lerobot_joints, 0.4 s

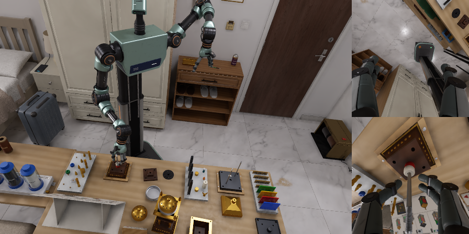R joints -11 10 99 -9 -83 -16, 378 -363 115, 9 -32 -94, 95 32 -1, 34, tips 0 -26 146, 12 25 147, -12 25 147. L joints 14 125 138 -55 75 -52, 314 328 580, 0 0 -100, 0 -100 0, 126, tips 0 75 145, 12 -74 147, -12 -74 147. Torso joints 942. Base. Camera 1280 -697 1377, -56 49 -67, 59 80 9
{"right_j1.pos": -10.8, "right_j2.pos": 10.1, "right_j3.pos": 99.1, "right_j4.pos": -8.7, "right_j5.pos": -83.2, "right_j6.pos": -15.9, "right_grip.pos": 27, "right_thumb_x.pos": 0.0, "right_thumb_y.pos": -26.4, "right_thumb_z.pos": 145.7, "right_index_x.pos": 11.5, "right_index_y.pos": 24.7, "right_index_z.pos": 146.6, "right_middle_x.pos": -11.5, "right_middle_y.pos": 25.0, "right_middle_z.pos": 147.1, "left_j1.pos": 13.8, "left_j2.pos": 125.2, "left_j3.pos": 137.5, "left_j4.pos": -55.1, "left_j5.pos": 75.5, "left_j6.pos": -51.5, "left_grip.pos": 100, "left_thumb_x.pos": 0.0, "left_thumb_y.pos": 75.1, "left_thumb_z.pos": 145.4, "left_index_x.pos": 11.5, "left_index_y.pos": -74.1, "left_index_z.pos": 146.5, "left_middle_x.pos": -11.5, "left_middle_y.pos": -74.1, "left_middle_z.pos": 146.5, "t1.pos": 942.3, "forward.pos": 0.0, "left.pos": 0.0, "turn_left.pos": 0.0}

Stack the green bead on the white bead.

{"right_j1.pos": -10.6, "right_j2.pos": 29.8, "right_j3.pos": 99.8, "right_j4.pos": 13.0, "right_j5.pos": -80.8, "right_j6.pos": -26.5, "right_grip.pos": 27, "right_thumb_x.pos": 0.0, "right_thumb_y.pos": -26.5, "right_thumb_z.pos": 145.7, "right_index_x.pos": 11.5, "right_index_y.pos": 24.3, "right_index_z.pos": 146.9, "right_middle_x.pos": -11.5, "right_middle_y.pos": 25.8, "right_middle_z.pos": 147.0, "left_j1.pos": 14.0, "left_j2.pos": 124.8, "left_j3.pos": 137.6, "left_j4.pos": -55.3, "left_j5.pos": 75.8, "left_j6.pos": -51.3, "left_grip.pos": 100, "left_thumb_x.pos": 0.0, "left_thumb_y.pos": 75.2, "left_thumb_z.pos": 145.4, "left_index_x.pos": 11.5, "left_index_y.pos": -74.1, "left_index_z.pos": 146.5, "left_middle_x.pos": -11.5, "left_middle_y.pos": -74.1, "left_middle_z.pos": 146.5, "t1.pos": 942.3, "forward.pos": 0.0, "left.pos": -0.1, "turn_left.pos": 0.0}
